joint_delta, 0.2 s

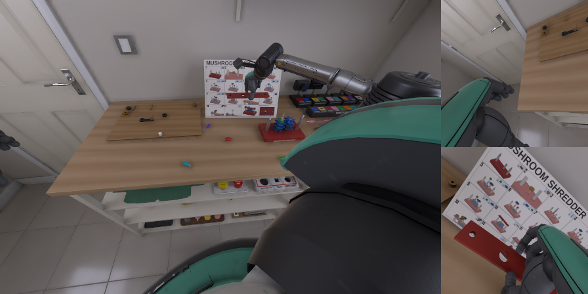R joints 57 83 -54 91 -117 62 -138, 505 -542 182, 0 1 -100, 86 -50 -1, 19, tips 17 23 107, 17 69 108, 6 44 63, -10 42 56, -22 42 51. L joints 54 41 -30 118 45 -105 42, 487 187 279, 0 0 -100, -100 0 0, 96, tips 15 12 123, 21 -106 124, 4 -106 125, -13 -107 122, -28 -104 102. Torso joints 351. Base. Head -37 46. Camera 79 -51 527, 53 -42 -74, -60 -80 2

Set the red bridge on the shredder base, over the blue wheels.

R502498501502496505503485t500505498i501493498m500500500r500500501l500500500 L497503503499502504498500 B482473450 E500499
